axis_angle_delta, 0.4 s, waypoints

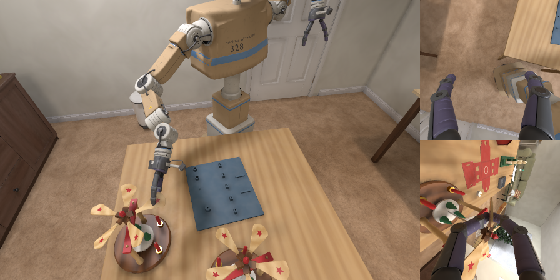R 464 -753 262, 61 -63 -48, 43 -25 87, 0, tips 0 -6 145, 0 7 146. L 290 300 460, 33 -11 -94, -23 -97 3, 126, tips 0 75 146, 0 -74 147. Base. Camera 882 -809 920, -57 40 -71, 61 80 -3

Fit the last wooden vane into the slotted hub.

right position: 0.0 -0.3 0.0; rotation: 0.66 0.74 -0.12 0.2; thumb: 0.0 1.4 -0.8; index: 0.0 -2.3 -1.2
left position: 0.0 0.0 0.0; rotation: -0.73 0.68 0.07 0.1
base: 0.0 0.0 0.0
